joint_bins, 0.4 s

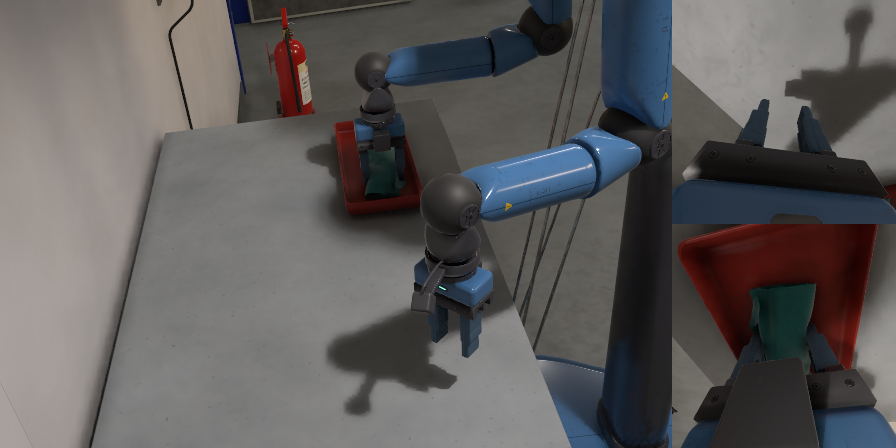R joints 0 -11 99 0 -89 -91, 366 -217 18, 0 0 -100, 100 1 0, 58. L joints 28 -13 113 0 -100 -163, 322 343 82, 0 0 -100, 71 -71 0, 40. Torso joints 845. Base. Camera 452 1141 847, 1 -82 -57, -99 6 -11

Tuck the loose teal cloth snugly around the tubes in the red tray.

128 128 132 128 124 128 201 128 128 128 128 128 128 110 128 128 128 128
